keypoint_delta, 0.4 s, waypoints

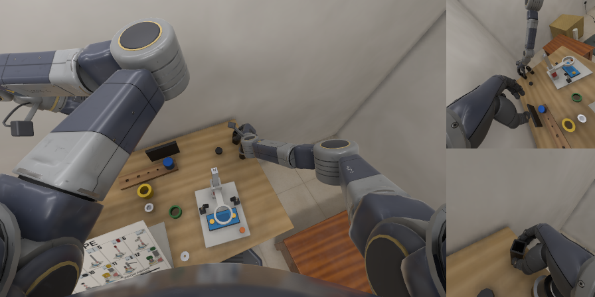R 68 789 521, -43 85 30, 56 0 83, 25, tips 15 26 124, 24 66 125, 6 67 125, -9 40 60, -21 39 54. L -291 444 305, 0 100 0, -93 0 -36, 37, tips 15 -20 124, 23 -73 125, 6 -73 125, -10 -40 66, -22 -39 60. Base. Head 0 60. Camera 854, 0 87 49, 100 0 0

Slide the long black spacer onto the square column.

R499469498508500510491501486t502521494i499489497m500490497r500501497l500501498 L500500500496500498504500502t500501500i500499500r500500500l500500500 B500500500 E500500
